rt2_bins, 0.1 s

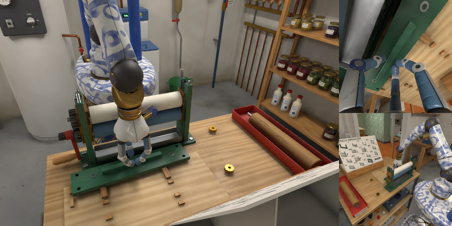R 524 -28 58, 4 -1 -100, 100 3 4, 18, tips 0 -32 147, 8 5 147, -8 5 147. Base. Camera 987 -125 519, -77 34 -54, 39 92 2

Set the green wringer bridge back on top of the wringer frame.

0 127 128 125 128 128 128 222 128 128 128 128 128 128 128 128 128 128 128 128
